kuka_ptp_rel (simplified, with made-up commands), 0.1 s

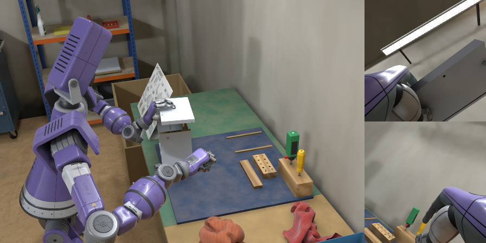R joints 36 65 -34 126 5 -24 65, 508 -170 1102, 62 36 -70, 66 25 71, 13, tips 15 27 125, 15 66 125, 6 44 74, -10 40 66. L joints 30 66 -58 125 -90 -75 129, 446 232 1140, 100 -6 -2, -2 -8 -100, 9, tips 12 -32 124, 20 -56 125, 0 -56 125, -13 -57 121. Torso joints 506. Base. Camera 210 -1397 1999, 14 86 -49, 98 -20 -6

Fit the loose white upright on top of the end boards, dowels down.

R: GRIP(12.4)
L: PTP_REL {A1 -0.83, A2 1.95, A3 -0.25, A4 -1.99, A5 -1.44, A6 -1.91, A7 2.52}
L: GRIP(0.0)
L: SET_thumb({thumb_x 1.1, thumb_y -0.3, thumb_z -0.7})
